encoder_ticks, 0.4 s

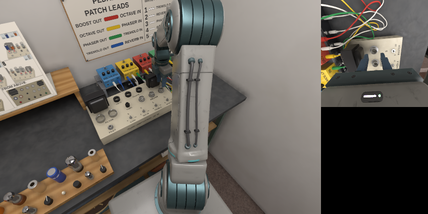R joints 32 26 11 101 -6 52 69, 527 -203 133, 3 -1 -100, -100 -4 -3, 36. Torso joints 518. Base. Head -30 50. Camera -9 111 666, 56 -32 -76, -50 -87 0
2416,2345,2178,3197,1978,2636,2834,36,518,0,0,2048,1707,2613

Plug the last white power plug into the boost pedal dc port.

2433,2181,2182,3282,2019,2709,2804,60,518,0,0,2048,1708,2613
